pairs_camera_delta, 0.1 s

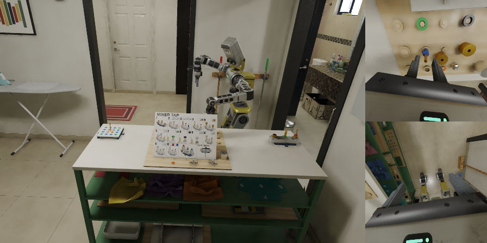R 134 -362 2248, -3 90 44, -2 -44 90, 110. L 201 44 1806, -3 90 44, -95 -16 26, 31. Base. Camera 927, 3 -90 -44

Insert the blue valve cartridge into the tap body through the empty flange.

R: position x=+0 y=+0 z=+0 | L: position x=-2 y=+32 z=+16 rotation rx=-0.1 ry=-0.1 rz=+0.1 | base forward=+0 left=+0 turn_left=+0.0
